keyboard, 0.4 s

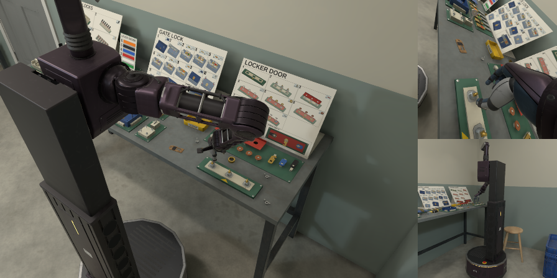R 17 929 898, 0 100 1, -19 -1 98, 22, tips 13 15 104, 12 64 105, 5 37 62, -8 34 56, -18 33 50. Base. Camera 1803, 0 68 73, 100 0 0

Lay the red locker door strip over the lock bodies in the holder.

> a1 r1 x1
